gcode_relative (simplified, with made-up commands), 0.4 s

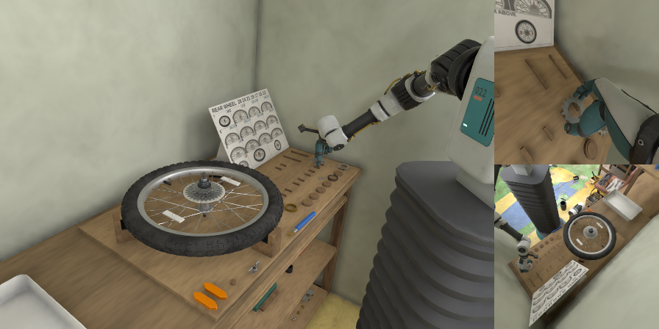R 124 -753 826, 0 -2 -100, -27 -96 2, 58, tips 15 10 125, 24 84 125, 6 84 125, -10 40 61, -21 40 55. Base. Camera 554 583 1477, -8 -89 -45, -100 7 4

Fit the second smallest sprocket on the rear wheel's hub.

G91 G1 X66.4 Y26.2 Z24.5 A1.6 B-0.1 C10.2 S43.6
M100 (ring) 0.0 0.5 -1.5
M100 (little) -0.5 0.5 -1.5
